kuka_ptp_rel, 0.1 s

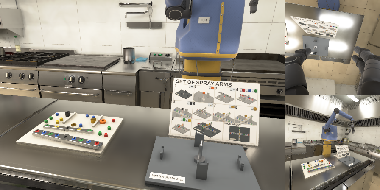R joints 135 5 -109 97 -69 42 90, 657 158 602, 0 0 -100, -4 100 0, 132, tips 0 -78 177, 15 76 178, -15 76 178. Torso joints 899. Base. Camera 1563 -193 565, -92 -17 -36, -18 98 0

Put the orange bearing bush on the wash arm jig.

PTP_REL {A1 -0.48, A2 2.10, A3 -0.84, A4 2.77, A5 1.00, A6 -1.65, A7 -1.62}
GRIP(116.2)
SET_thumb({thumb_x 0.0, thumb_y 1.5, thumb_z 0.2})
SET_index({index_x 0.0, index_y -3.8, index_z 0.2})
SET_middle({middle_x 0.0, middle_y -3.8, middle_z 0.2})
